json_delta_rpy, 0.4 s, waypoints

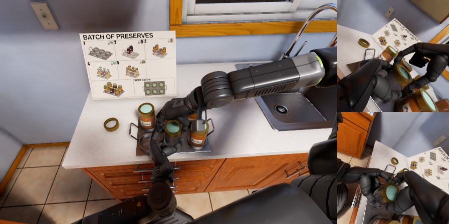R 350 -151 110, 0 -1 -100, 65 76 0, 54, tips 15 11 124, 23 81 125, 6 81 125, -10 43 56, -22 42 51. L 347 -147 69, 54 -81 -21, -83 -55 0, 59, tips 15 -10 125, 24 -84 126, 7 -84 125, -10 -43 56, -22 -41 51. Base. Head -20 50. Camera 63 -29 565, 61 -22 -76, -34 -94 0

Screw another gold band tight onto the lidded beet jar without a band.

{"right": {"position": {"x": 0.5, "y": -0.2, "z": -0.8}, "rotation": {"roll": 0.1, "pitch": 0.0, "yaw": -10.0}, "grip": 0.41, "thumb": {"thumb_x": 2.1, "thumb_y": 33.5, "thumb_z": -7.0}, "index": {"index_x": -1.4, "index_y": -18.0, "index_z": -2.5}, "middle": {"middle_x": 0.0, "middle_y": -16.5, "middle_z": -3.5}, "ring": {"ring_x": -0.1, "ring_y": 0.2, "ring_z": -0.1}, "little": {"little_x": 0.7, "little_y": -0.8, "little_z": 0.7}}, "left": {"position": {"x": 0.4, "y": 0.2, "z": -0.4}, "rotation": {"roll": 0.0, "pitch": 0.0, "yaw": 0.1}, "grip": 0.46, "thumb": {"thumb_x": 3.1, "thumb_y": -36.0, "thumb_z": -8.0}, "index": {"index_x": -1.8, "index_y": 19.3, "index_z": -2.2}, "middle": {"middle_x": -2.0, "middle_y": 18.0, "middle_z": -4.0}, "ring": {"ring_x": -0.1, "ring_y": -0.3, "ring_z": -0.2}, "little": {"little_x": 0.4, "little_y": 0.0, "little_z": 0.0}}, "base": {"forward": 0.1, "left": 0.1, "turn_left": 0.0}}
